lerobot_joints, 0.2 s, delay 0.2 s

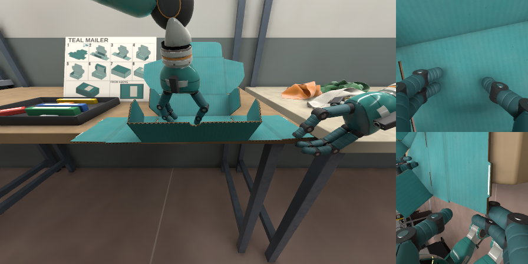R joints 29 65 -10 101 -65 69 -77, 445 -241 807, 7 81 -58, 3 -58 -81, 25, tips 0 -22 146, 12 20 147, -12 21 147. L joints 112 45 -91 102 -106 70 -16, 534 38 821, 30 -2 -95, -21 -98 -4, 54, tips 0 36 145, 12 -33 146, -12 -37 146. Torso joints 406. Base. Head 0 28. Camera 188 0 963, 88 0 -47, 0 -100 0
{"right_j1.pos": 29.5, "right_j2.pos": 65.3, "right_j3.pos": -9.6, "right_j4.pos": 101.0, "right_j5.pos": -65.2, "right_j6.pos": 68.5, "right_j7.pos": -77.0, "right_grip.pos": 20, "right_thumb_x.pos": 0.0, "right_thumb_y.pos": -21.5, "right_thumb_z.pos": 145.6, "right_index_x.pos": 11.5, "right_index_y.pos": 20.5, "right_index_z.pos": 146.9, "right_middle_x.pos": -11.5, "right_middle_y.pos": 20.7, "right_middle_z.pos": 146.8, "left_j1.pos": 111.7, "left_j2.pos": 44.6, "left_j3.pos": -91.0, "left_j4.pos": 101.7, "left_j5.pos": -106.5, "left_j6.pos": 70.0, "left_j7.pos": -16.1, "left_grip.pos": 43, "left_thumb_x.pos": 0.0, "left_thumb_y.pos": 35.8, "left_thumb_z.pos": 144.8, "left_index_x.pos": 11.5, "left_index_y.pos": -33.4, "left_index_z.pos": 146.2, "left_middle_x.pos": -11.5, "left_middle_y.pos": -36.9, "left_middle_z.pos": 145.6, "t1.pos": 406.4, "forward.pos": 0.0, "left.pos": 0.0, "turn_left.pos": 0.0, "pan.pos": 0.0, "tilt.pos": 28.1}

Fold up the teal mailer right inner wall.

{"right_j1.pos": 34.2, "right_j2.pos": 68.8, "right_j3.pos": -7.4, "right_j4.pos": 101.7, "right_j5.pos": -62.8, "right_j6.pos": 69.8, "right_j7.pos": -70.8, "right_grip.pos": 1, "right_thumb_x.pos": 0.0, "right_thumb_y.pos": -5.2, "right_thumb_z.pos": 139.0, "right_index_x.pos": 11.5, "right_index_y.pos": 6.9, "right_index_z.pos": 142.5, "right_middle_x.pos": -11.5, "right_middle_y.pos": 8.1, "right_middle_z.pos": 142.2, "left_j1.pos": 110.8, "left_j2.pos": 43.9, "left_j3.pos": -91.9, "left_j4.pos": 100.8, "left_j5.pos": -107.3, "left_j6.pos": 69.7, "left_j7.pos": -15.8, "left_grip.pos": 41, "left_thumb_x.pos": 0.0, "left_thumb_y.pos": 34.7, "left_thumb_z.pos": 145.7, "left_index_x.pos": 11.5, "left_index_y.pos": -32.9, "left_index_z.pos": 146.6, "left_middle_x.pos": -11.5, "left_middle_y.pos": -33.0, "left_middle_z.pos": 146.6, "t1.pos": 405.7, "forward.pos": 0.0, "left.pos": 0.1, "turn_left.pos": 0.0, "pan.pos": 0.0, "tilt.pos": 28.0}
